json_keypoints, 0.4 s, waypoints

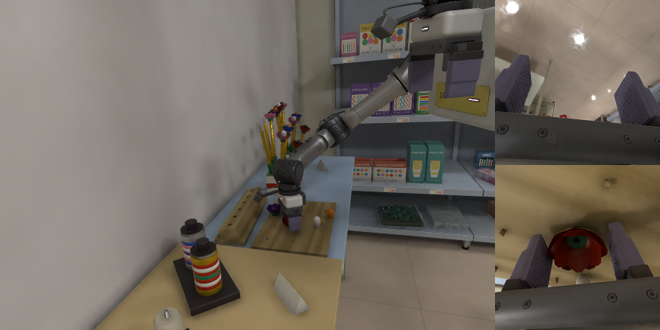R 541 -68 36, 0 0 -100, 17 -99 0, 64. L 342 327 466, 0 0 -100, 0 -100 0, 94. Base. Camera 644 832 525, 2 -95 -30, -100 1 -9
{"right": {"points": [541.1, -67.8, 156.2, 534.3, -26.6, 36.2, 548.2, -109.0, 36.2]}, "left": {"points": [341.9, 327.2, 586.1, 342.0, 270.2, 466.2, 341.9, 384.2, 466.1]}, "base": [0.0, 0.0, 0.000]}

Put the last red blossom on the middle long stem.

{"right": {"points": [541.2, -67.9, 156.5, 534.9, -29.7, 36.5, 547.9, -106.2, 36.6]}, "base": [-0.2, 0.1, 0.000]}
